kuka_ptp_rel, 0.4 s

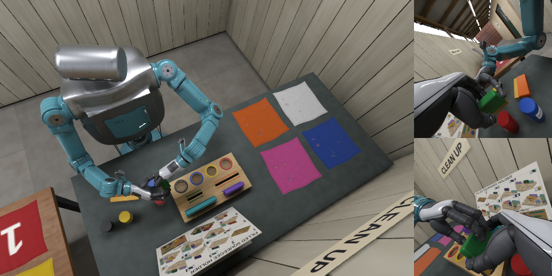R joints 23 12 -20 112 59 -58 43, 473 15 982, -16 93 -34, 99 17 -1, 75, tips 15 5 125, 21 94 126, 4 94 125. L joints 54 30 -41 107 82 -67 -26, 469 27 997, 7 -34 -94, -17 92 -35, 44, tips 15 -18 124, 21 -76 126, 5 -76 125. Torso joints 294. Base. Camera 761 25 2016, -34 24 -91, 48 88 6

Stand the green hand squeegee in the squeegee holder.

R: GRIP(59.7)
L: PTP_REL {A1 -0.22, A2 -0.06, A3 -0.09, A4 -0.21, A5 -0.09, A6 0.18, A7 -0.32}
L: GRIP(37.1)
L: SET_thumb({thumb_x -0.1, thumb_y -5.7, thumb_z 0.0})
L: SET_index({index_x 0.0, index_y 5.3, index_z 0.1})
L: SET_middle({middle_x -1.0, middle_y 5.1, middle_z 0.0})
